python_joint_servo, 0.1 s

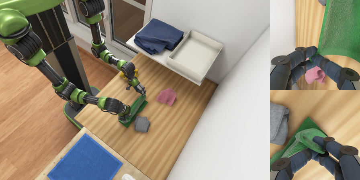R joints -16 14 97 22 -78 147, 570 -41 124, 0 0 -100, -63 -77 0, 0, tips 0 2 142, 12 5 147, -12 -5 143. L joints -7 -6 117 -3 -97 10, 553 190 140, 82 5 -57, -57 -3 -82, 0, tips 0 2 144, 12 -5 147, -12 -3 146. Torso joints 672. Base. Camera 870 -376 1241, -30 43 -85, 77 64 5
right.servo_j([-0.275, 0.246, 1.694, 0.386, -1.355, 2.563])
right.gripper.move(0.000)
right.move_thumb(0.000, 0.002, 0.142)
right.move_index(0.012, 0.005, 0.147)
right.move_middle(-0.012, -0.005, 0.143)
left.servo_j([-0.122, -0.104, 2.048, -0.051, -1.685, 0.169])
left.gripper.move(0.000)
left.move_thumb(0.000, 0.002, 0.144)
left.move_index(0.012, -0.005, 0.147)
left.move_middle(-0.012, -0.003, 0.146)
torso.move(0.672)
base.move(0.000, 0.000, 0.000)

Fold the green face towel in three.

right.servo_j([-0.267, 0.276, 1.608, 0.393, -1.303, 2.533])
right.move_thumb(0.000, 0.024, 0.126)
right.move_index(0.012, -0.021, 0.132)
right.move_middle(-0.012, -0.022, 0.133)
left.servo_j([-0.105, -0.045, 1.963, -0.034, -1.702, 0.157])
left.move_thumb(0.000, -0.026, 0.125)
left.move_index(0.012, 0.020, 0.132)
left.move_middle(-0.012, 0.020, 0.133)
